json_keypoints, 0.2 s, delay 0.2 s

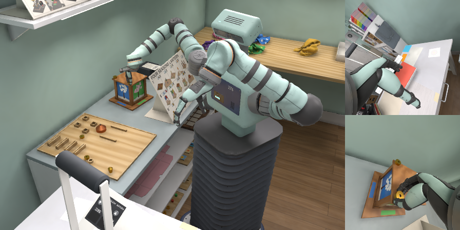R 239 -628 171, 0 1 -100, -22 -98 -1, 16, tips 13 24 104, 20 52 105, 5 54 105. L 471 260 511, 0 0 -100, -100 0 0, 81, tips 13 10 103, 18 -89 104, 3 -90 105. Base. Camera 952 886 1036, -46 -69 -55, -83 55 0
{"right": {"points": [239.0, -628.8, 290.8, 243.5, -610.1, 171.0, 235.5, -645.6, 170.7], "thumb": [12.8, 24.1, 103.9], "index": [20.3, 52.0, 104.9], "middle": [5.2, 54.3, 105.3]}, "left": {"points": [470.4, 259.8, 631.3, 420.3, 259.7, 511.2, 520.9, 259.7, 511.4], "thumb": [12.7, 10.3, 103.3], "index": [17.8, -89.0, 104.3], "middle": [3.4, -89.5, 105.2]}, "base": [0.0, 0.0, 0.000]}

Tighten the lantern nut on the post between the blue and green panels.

{"right": {"points": [239.5, -628.2, 290.7, 248.9, -623.2, 170.7, 229.8, -632.3, 170.7], "thumb": [14.8, 46.1, 96.0], "index": [18.2, 42.8, 101.0], "middle": [5.0, 43.0, 100.3]}, "left": {"points": [470.3, 259.9, 631.6, 420.3, 259.7, 511.5, 520.9, 259.7, 511.8]}, "base": [-0.1, 0.0, 0.000]}
